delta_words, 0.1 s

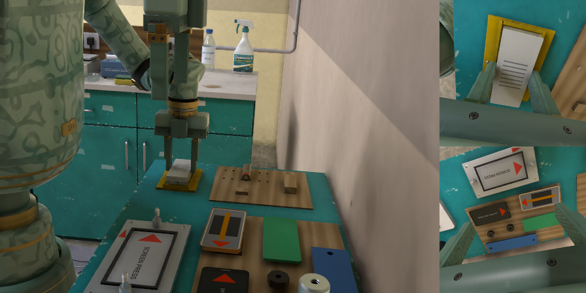R -62 128 635, 0 100 0, 15 0 99, 110. L -67 376 941, 0 100 -2, 100 0 -10, 44. Base. Camera 406, 2 33 94, 100 -5 0

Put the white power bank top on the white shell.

R right 0 L down 1 tipaway 0 open 15 B500500500
